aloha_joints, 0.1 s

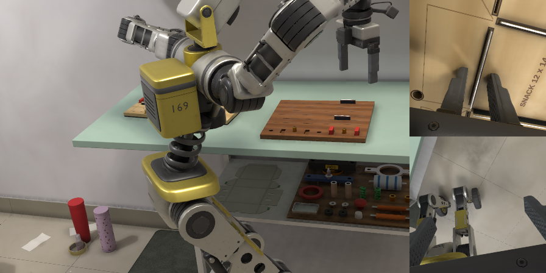R joints -7 131 30 113 -45 90 -143, 330 -280 327, 0 0 -100, 0 -100 0, 110. L joints 73 110 -99 76 102 -67 -84, 171 685 30, 0 0 -100, -73 -68 0, 26. Torso joints 351. Base. Camera -445 -1434 811, 28 87 -41, 93 -35 -12
[1.268, 1.920, -1.724, 1.329, 1.786, -1.176, -1.462, 0.24, -0.119, 2.281, 0.525, 1.978, -0.790, 1.566, -2.498, 1.00, 0.351, 0.000, 0.000, 0.000]

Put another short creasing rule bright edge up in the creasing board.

[1.268, 1.922, -1.717, 1.330, 1.784, -1.182, -1.462, 0.24, -0.119, 2.281, 0.525, 1.978, -0.790, 1.566, -2.498, 1.00, 0.351, 0.000, 0.000, 0.000]
